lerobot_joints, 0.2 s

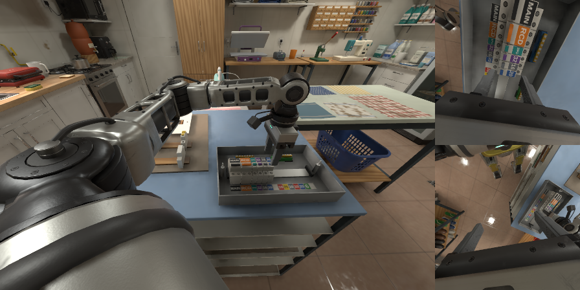R joints 159 17 -106 85 -26 104 -114, 279 -42 443, 0 0 -100, 0 100 0, 110. L joints 84 46 -78 100 87 -98 14, 456 204 107, 1 0 -100, 64 77 1, 54. Torso joints 452. Base. Head 48 39. Camera 97 63 426, 52 58 -63, 74 -67 0
{"right_j1.pos": 158.8, "right_j2.pos": 16.9, "right_j3.pos": -106.2, "right_j4.pos": 84.6, "right_j5.pos": -25.7, "right_j6.pos": 104.0, "right_j7.pos": -113.9, "right_grip.pos": 100, "left_j1.pos": 84.0, "left_j2.pos": 46.0, "left_j3.pos": -78.4, "left_j4.pos": 100.5, "left_j5.pos": 86.8, "left_j6.pos": -97.8, "left_j7.pos": 13.9, "left_grip.pos": 49, "t1.pos": 452.0, "forward.pos": 0.0, "left.pos": 0.0, "turn_left.pos": 0.0, "pan.pos": 48.1, "tilt.pos": 39.0}

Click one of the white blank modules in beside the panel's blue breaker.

{"right_j1.pos": 158.8, "right_j2.pos": 16.9, "right_j3.pos": -106.2, "right_j4.pos": 84.6, "right_j5.pos": -25.7, "right_j6.pos": 103.9, "right_j7.pos": -113.9, "right_grip.pos": 100, "left_j1.pos": 84.6, "left_j2.pos": 54.9, "left_j3.pos": -76.1, "left_j4.pos": 107.4, "left_j5.pos": 89.5, "left_j6.pos": -99.9, "left_j7.pos": 12.1, "left_grip.pos": 49, "t1.pos": 451.8, "forward.pos": -0.1, "left.pos": 0.0, "turn_left.pos": 0.0, "pan.pos": 48.1, "tilt.pos": 38.9}
